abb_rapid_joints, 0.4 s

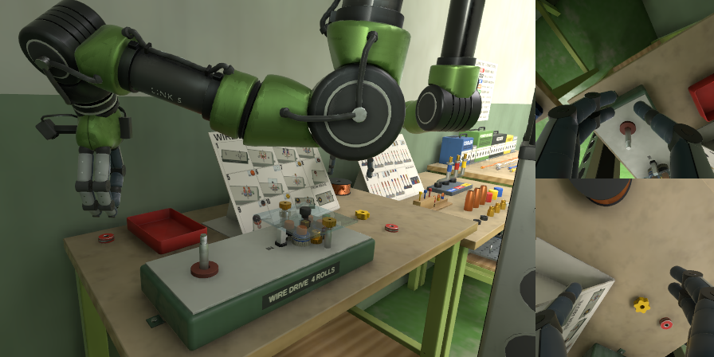R joints 45 -4 100 39 -86 105, 390 -433 119, 0 1 -100, -86 -51 0, 111, tips 0 -64 146, 12 64 146, -12 63 147. L joints 33 -2 110 40 -99 108, 432 370 192, 0 0 -100, 67 -74 0, 22, tips 0 20 146, 12 -19 146, -12 -20 147. Torso joints 828. Base. Camera -65 609 360, 59 -77 -24, -79 -62 3
T_ROB_R: MoveAbsJ [45.2,-4.4,100.5,39.0,-85.9,105.2], vmax, fine, tool0;
T_ROB_R: g_MoveTo 111.0;
T_ROB_R: Set_thumb [0.0,-64.5,145.9];
T_ROB_R: Set_index [11.5,64.0,146.3];
T_ROB_R: Set_middle [-11.5,63.3,147.0];
T_ROB_L: MoveAbsJ [33.4,-1.5,109.9,40.0,-98.6,108.4], vmax, fine, tool0;
T_ROB_L: g_MoveTo 22.2;
T_ROB_L: Set_thumb [0.0,20.0,145.6];
T_ROB_L: Set_index [11.5,-19.1,146.3];
T_ROB_L: Set_middle [-11.5,-19.6,146.9];
Set_torso [828.0];
Set_base [0.0,0.0,0.0];

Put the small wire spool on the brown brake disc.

T_ROB_R: MoveAbsJ [46.1,12.5,76.7,38.7,-79.2,102.0], vmax, fine, tool0;
T_ROB_R: g_MoveTo 111.2;
T_ROB_R: Set_thumb [0.0,-64.8,145.8];
T_ROB_R: Set_index [11.5,63.2,146.9];
T_ROB_R: Set_middle [-11.5,63.7,147.0];
T_ROB_L: MoveAbsJ [33.5,-1.6,110.0,40.0,-98.7,108.4], vmax, fine, tool0;
T_ROB_L: g_MoveTo 21.8;
T_ROB_L: Set_thumb [0.0,19.9,145.6];
T_ROB_L: Set_index [11.5,-18.8,146.7];
T_ROB_L: Set_middle [-11.5,-19.5,146.9];
Set_base [-0.2,-0.1,0.0];
